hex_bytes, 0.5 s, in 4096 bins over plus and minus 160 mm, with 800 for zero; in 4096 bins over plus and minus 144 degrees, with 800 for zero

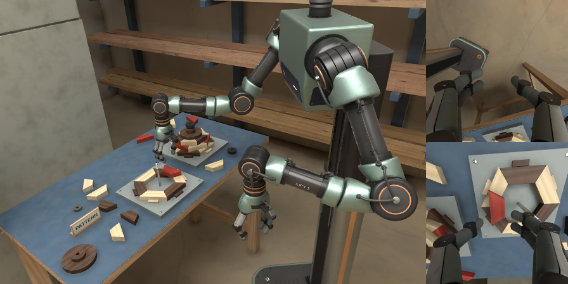R -234 743 1197, 0 100 0, -61 0 -80, 47, tips 0 -33 145, 12 32 147, -12 32 147. L 78 702 695, 0 100 0, -89 0 -46, 48, tips 0 33 146, 12 -32 147, -12 -32 147. Base. Camera 883, -3 50 87, 100 6 0

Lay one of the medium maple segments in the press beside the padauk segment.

7FF80378C8008008009F68008008008008008008008008008008008008008008009DB800800800800800800800800800800800800
